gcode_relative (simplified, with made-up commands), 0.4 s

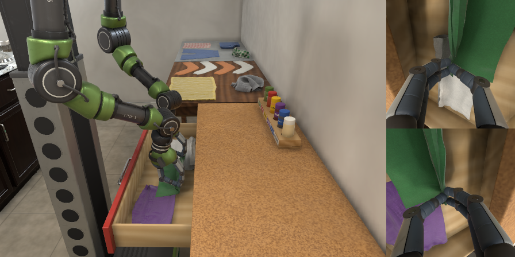R 287 -90 756, 44 -1 -90, 90 0 44, 0, tips 0 -16 144, 12 -3 145, -12 -2 145. L 275 108 752, 43 0 -90, -90 0 -43, 0, tips 0 5 144, 12 -8 146, -12 -7 146. Base. Camera 382 -890 1369, -5 89 -45, 100 4 -2

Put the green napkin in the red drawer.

T1 G91 G1 X2.3 Y0.1 Z-3.5 A0.4 B-0.8 C0.5 S0.1
T2 G91 G1 X1.6 Y-0.2 Z-3.4 A0.0 B-0.6 C0.0 S0.0
